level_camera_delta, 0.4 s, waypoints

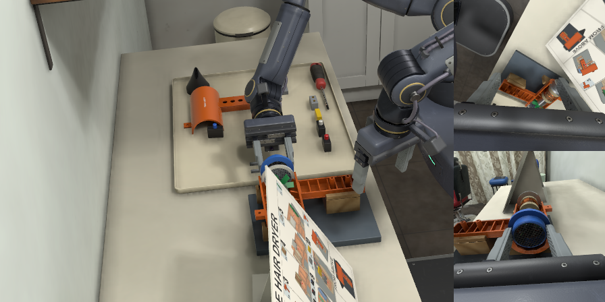R 20 960 1290, 7 18 -98, -100 0 -7, 53. L 199 833 1061, -11 98 17, -85 0 -53, 90. Base. Camera 1810, -5 58 81, 100 9 0

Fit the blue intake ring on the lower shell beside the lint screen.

R500503501500500500496 L500500500
